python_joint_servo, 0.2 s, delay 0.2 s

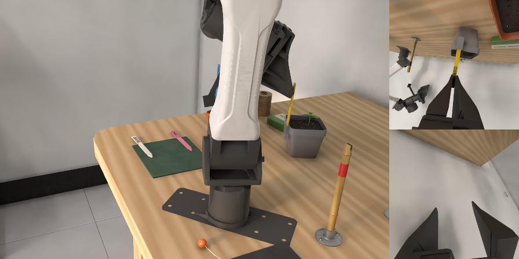R joints 7 -37 106 54 83 9, 301 -241 293, 81 23 -53, -14 97 20, 75. L joints -28 -11 123 81 30 -106, 285 277 133, 31 -82 -49, 94 35 1, 8. Camera -420 153 375, 83 36 -42, 41 -91 3
right.servo_j([0.127, -0.654, 1.853, 0.939, 1.447, 0.157])
right.gripper.move(0.075)
left.servo_j([-0.491, -0.189, 2.150, 1.405, 0.524, -1.844])
left.gripper.move(0.008)

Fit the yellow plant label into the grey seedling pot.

left.servo_j([-0.509, -0.164, 2.180, 1.391, 0.512, -1.889])
left.gripper.move(0.000)
